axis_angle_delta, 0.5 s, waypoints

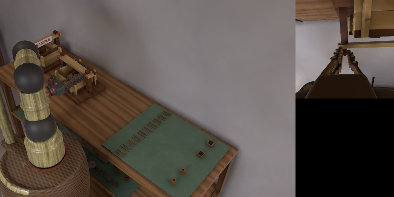R 518 346 978, 100 -8 -2, 8 100 0, 15. Base. Camera -433 -887 2161, 60 45 -66, 63 -77 5

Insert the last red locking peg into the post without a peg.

position: 1.4 -0.1 0.1; gripper: 0.9
base: 0.0 0.0 0.0
